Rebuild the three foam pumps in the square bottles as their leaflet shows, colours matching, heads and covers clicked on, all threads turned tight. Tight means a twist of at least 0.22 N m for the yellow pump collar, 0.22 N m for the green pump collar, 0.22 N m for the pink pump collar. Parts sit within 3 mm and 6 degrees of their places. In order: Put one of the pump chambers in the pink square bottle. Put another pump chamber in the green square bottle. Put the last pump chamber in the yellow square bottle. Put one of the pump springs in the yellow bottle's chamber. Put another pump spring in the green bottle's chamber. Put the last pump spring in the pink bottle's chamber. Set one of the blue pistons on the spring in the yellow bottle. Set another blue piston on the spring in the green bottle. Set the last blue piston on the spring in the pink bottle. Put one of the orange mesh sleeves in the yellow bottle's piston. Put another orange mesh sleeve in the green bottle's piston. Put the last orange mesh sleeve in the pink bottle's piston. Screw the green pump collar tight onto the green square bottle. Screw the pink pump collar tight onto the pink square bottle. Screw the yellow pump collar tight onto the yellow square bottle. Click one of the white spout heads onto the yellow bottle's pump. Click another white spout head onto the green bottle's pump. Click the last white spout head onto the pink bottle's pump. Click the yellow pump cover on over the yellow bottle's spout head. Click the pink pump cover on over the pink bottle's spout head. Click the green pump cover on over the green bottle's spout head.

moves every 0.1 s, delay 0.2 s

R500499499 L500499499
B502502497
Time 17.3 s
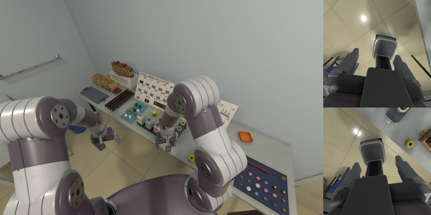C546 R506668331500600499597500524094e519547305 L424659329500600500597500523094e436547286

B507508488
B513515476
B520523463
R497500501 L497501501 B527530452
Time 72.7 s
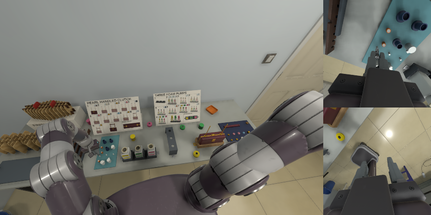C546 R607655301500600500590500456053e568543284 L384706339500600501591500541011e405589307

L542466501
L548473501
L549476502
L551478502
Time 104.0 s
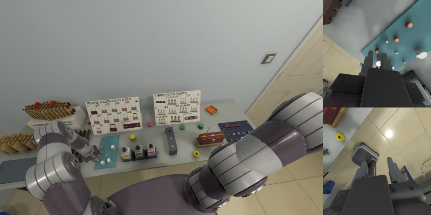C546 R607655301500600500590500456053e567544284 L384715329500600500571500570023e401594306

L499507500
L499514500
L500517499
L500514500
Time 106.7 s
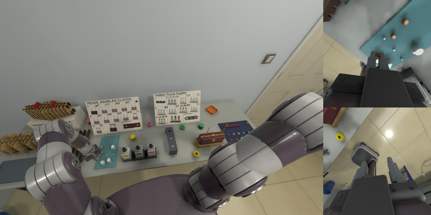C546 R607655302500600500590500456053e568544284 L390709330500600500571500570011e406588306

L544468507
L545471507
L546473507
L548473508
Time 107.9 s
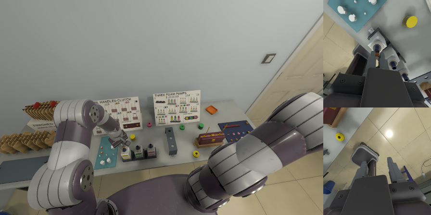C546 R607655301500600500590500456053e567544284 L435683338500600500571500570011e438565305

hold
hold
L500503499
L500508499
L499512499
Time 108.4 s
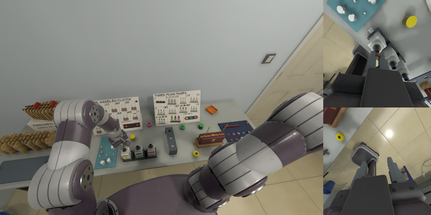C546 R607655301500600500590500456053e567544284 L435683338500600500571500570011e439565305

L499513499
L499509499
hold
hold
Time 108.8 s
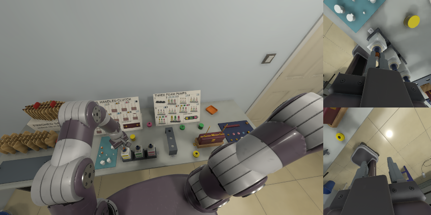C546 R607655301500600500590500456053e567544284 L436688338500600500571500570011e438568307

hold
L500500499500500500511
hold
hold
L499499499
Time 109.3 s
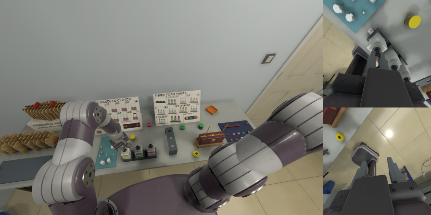C546 R607655301500600500590500456053e567544284 L436689338500600500571500570013e438569308

hold
hold
L499489499
L496480500
L480483502501504500500
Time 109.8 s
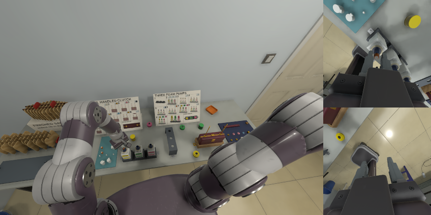C546 R607655301500600500590500456053e567544284 L436689338500600500571500570022e438569308

L462495504500508500500
L451509505500510500500
L449519506500511500500
L450526506500511501500
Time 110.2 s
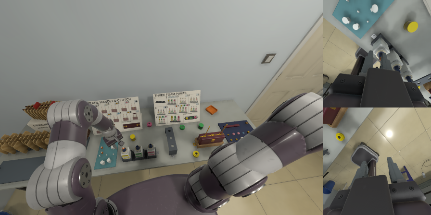C546 R607655302500600500590500456053e567544284 L425684340500600500576499565022e433565305

L452528506500510501500
L453530505500509501500
L454532505501509501500
L457536505501509501500
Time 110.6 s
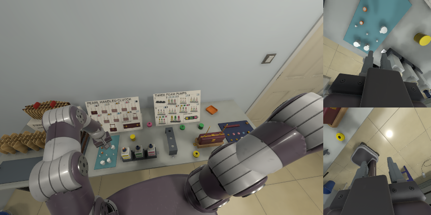C546 R607655301500600500590500456053e567544284 L402696342501600500586500551022e417580309

L460537505501509501500
L471533503501506501500
L483527501501504501500
L492515500
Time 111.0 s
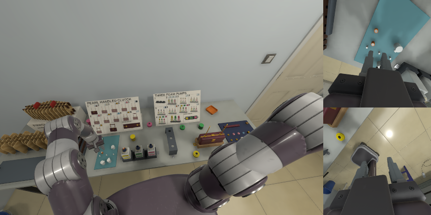C546 R607655301500600500590500456053e567544284 L388710344501600500591499542022e408593311

hold
L500500500
hold
L500501499
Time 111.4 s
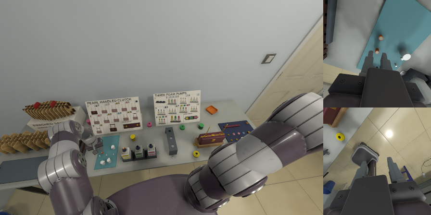C546 R607655301500600500590500456053e567544284 L384715345500600500592500539022e405600311

L500507499
L500514499
L501516499
L501514498
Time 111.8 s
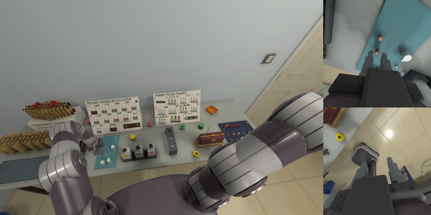C546 R607655301500600500590500456053e567544284 L384717345500600500592500539022e405601311

L500507499
hold
L500499499
hold
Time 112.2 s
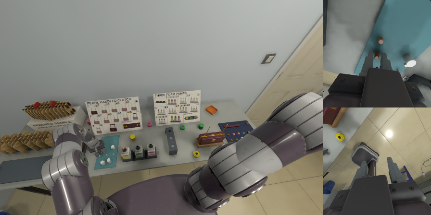C546 R607655301500600500590500456053e567544284 L385722345500600500592500539022e405607312

L500500499500500500487
hold
hold
hold
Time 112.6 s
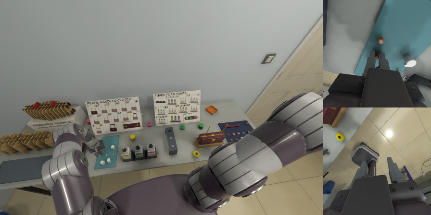C546 R607655301500600500590500456053e567544284 L385722345500600500592500539011e405607312

hold
L500499499500500500497
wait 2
L500493499
L501485499
L503471499
L508459499
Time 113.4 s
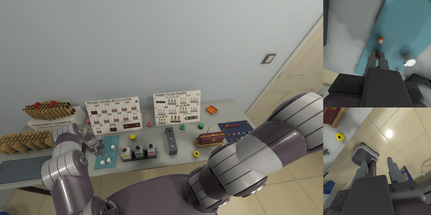C546 R607655301500600500590500456053e567544284 L385721345500600500592500539011e405606312

L516454498
L525455498
L532459498
L538464497
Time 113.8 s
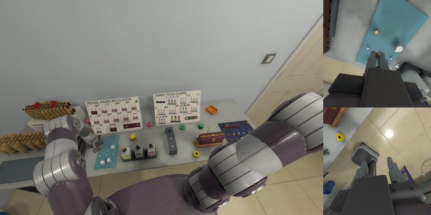C546 R607655301500600500590500456053e567544284 L391702345499600501592500540011e410587310

L542469496
L545474496
L548478497
L549481497
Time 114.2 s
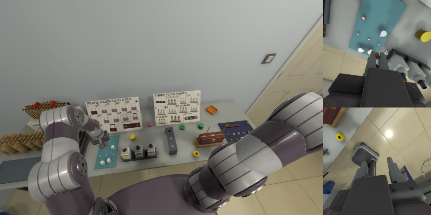C546 R607655301500600500590500456053e567544284 L408688344499600501592500540011e422573307

L550485497
L551488496
L552491496
L552494497
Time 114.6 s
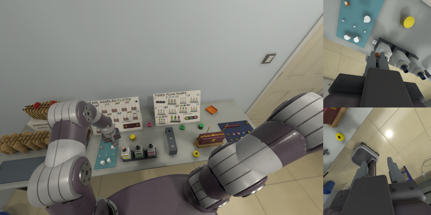C546 R607655301500600500590500456053e567544284 L429682343499600501592500540011e435566306

L552497497
L549501496
L538506497
L526509498
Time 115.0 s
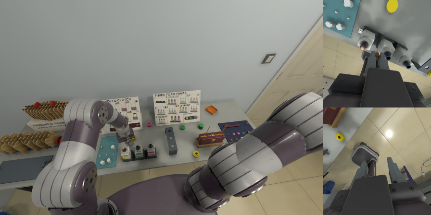C546 R607655301500600500590500456053e567544284 L451681342499600500592501540011e448564305

L513506499
L504502499500500500500
hold
hold
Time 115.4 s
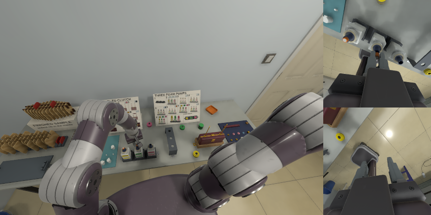C546 R607655301500600500590500456053e567544284 L458683341499600500592500540011e453566306

L500503498
L500508498
L499513499
L499514499
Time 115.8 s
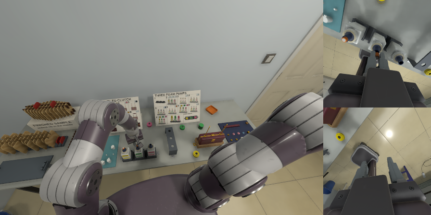C546 R607655301500600500590500456053e567544284 L458685341499600500592501539011e453567307

L499509499
hold
hold
L500500499500500500511
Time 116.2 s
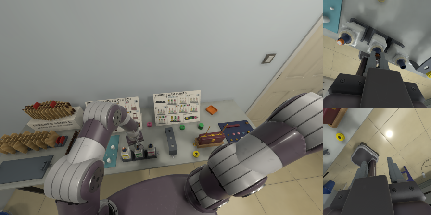C546 R607655301500600500590500456053e567544284 L458689341499600500592501539011e453570309

hold
hold
hold
hold
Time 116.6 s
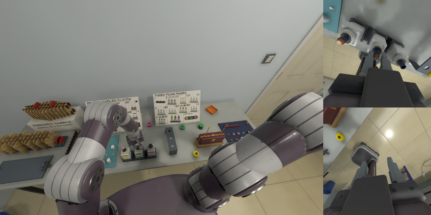C546 R607655301500600500590500456053e567544284 L458689341499600500592501539022e454570309

hold
hold
hold
L498499499
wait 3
L499489499
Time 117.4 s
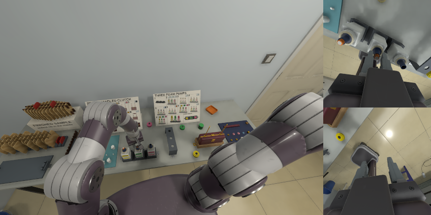C546 R607655301500600500590500456053e567544284 L458689341499600500592501539022e453570309

L496478500
L482476502
L465482505
L453495507500500499500
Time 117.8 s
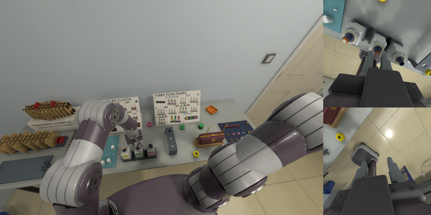C546 R607655301500600500590500456053e567544284 L457683341499600500592500539022e453567306

L449507508
L448514508
L449516508
L450518508
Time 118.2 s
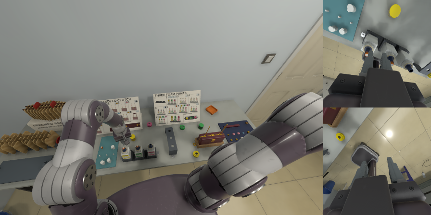C546 R607655301500600500590500456053e567544284 L438683345501600500592499539022e442566307

L450520508
L450522507
L450523507
L450524507
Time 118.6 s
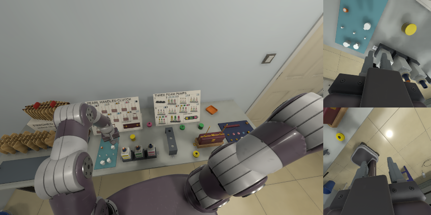C546 R607655301500600500590500456053e567544284 L417690348501600500592499539022e428574310

L452525507
L453526508501501501500
L454528507
L459530506
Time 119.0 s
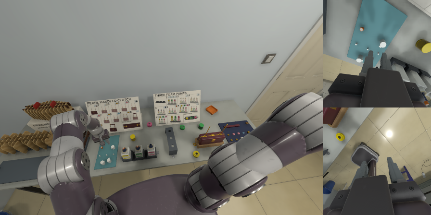C546 R607655301500600500590500456053e567544284 L394702352501600500592499539022e413591313

L467530504
L481522502
L493513501
L499506500
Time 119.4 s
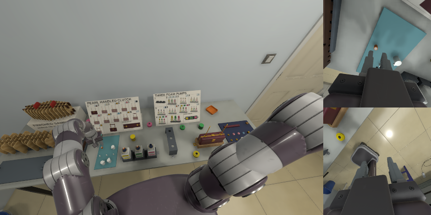C546 R607655301500600500590500456053e568544283 L381714354501600500592499539022e405606313

hold
hold
hold
hold
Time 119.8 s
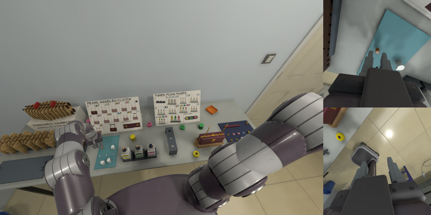C546 R607655301500600500590500456053e567544284 L380715355500600500592500539022e405607313

hold
L501499499
hold
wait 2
L500507499
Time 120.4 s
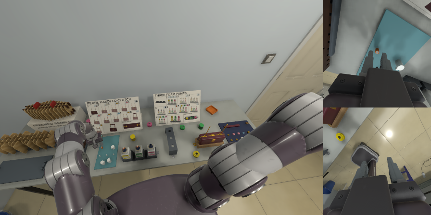C546 R607655301500600500590500456053e567544284 L381715355500600500592500539022e405607314

L500514499
L500517499
L500513500
L500508500
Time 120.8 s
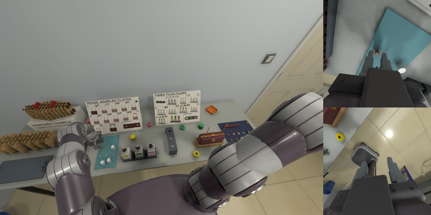C546 R607655301500600500590500456053e567544284 L381720355500600500592500539022e405612314

L500502499
hold
hold
L500499499500500500487
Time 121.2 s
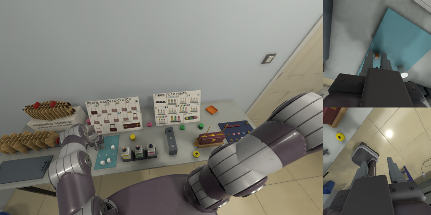C546 R607655301500600500590500456053e567544284 L381722355500600500592500539022e405614314

hold
hold
hold
hold
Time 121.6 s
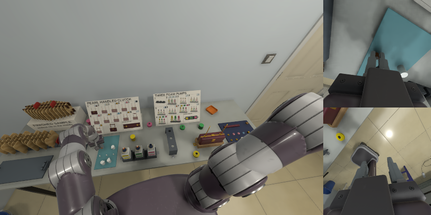C546 R607655301500600500590500456053e567544284 L381722355500600500592500539011e405614314

L500500499500500500497
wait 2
L500493499
L502484499
L512471498
L525462496
L537462495
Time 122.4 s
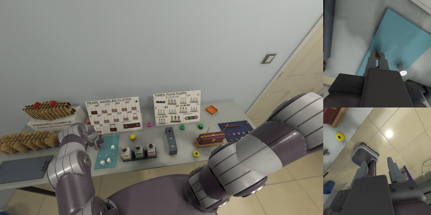C546 R607655301500600500590500456053e567544284 L381719355500600500592500539011e405611314

L545466495
L549470494
L550473494
L550476494
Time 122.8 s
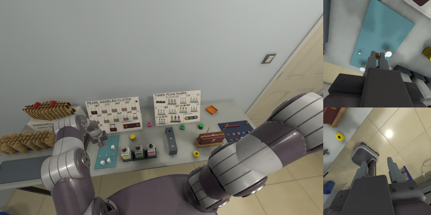C546 R607655301500600500590500456053e567544284 L395705353499600501592500539011e413593314

L551477493
L552479493
L552479493
L552481494
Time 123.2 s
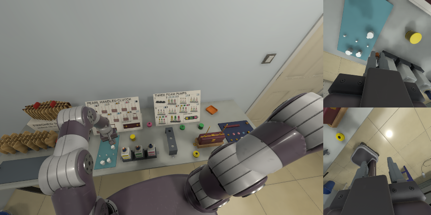C546 R607655301500600500590500456053e567544284 L419693351499600501592501539011e430577312

L554482494
L553484494
L554484493
L554486493
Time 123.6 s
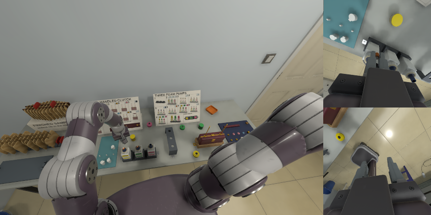C546 R607655301500600500590500456053e567544284 L438686349499600501592501539011e441571310

L555488494
L555493494
L553497494
L541505495
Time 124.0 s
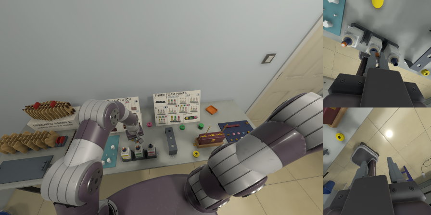C546 R607655301500600500590500456053e567544284 L461681346499600500592501539011e455567306

L527511496
L513509498
L504503499
hold
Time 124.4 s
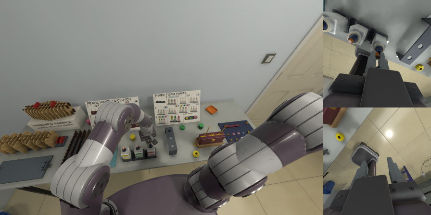C546 R607655301500600500590500456053e566544284 L479682344499600500592500539011e465569306

hold
L500503499
L500508499
L500512499
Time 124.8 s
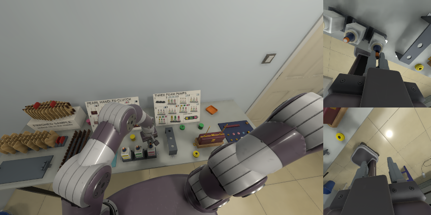C546 R607655301500600500590500456053e567544284 L480683344500600500592500539011e466569306

L500514499
L499509499
hold
L499500499
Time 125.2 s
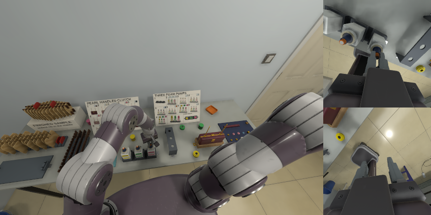C546 R607655301500600500590500456053e567544284 L480689344500600500592500539011e466573308

hold
L499500499500500500511
hold
hold
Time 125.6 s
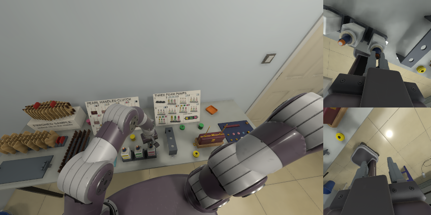C546 R607655301500600500590500456053e567544284 L480689344500600500592500539012e466573308

hold
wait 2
R499495499500500500507 L500491500
R498490501 L498481499
R492480510500498500500 L489470494
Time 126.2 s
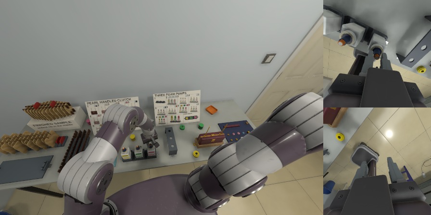C546 R607655301500600500590500456053e567544284 L480689344500600500592500539022e466574308

R485473522500496500500 L477464489
R477477534500494500500 L467466485
R472487543501493500500 L460471482
R471497547501493500500 L457475481499499501500
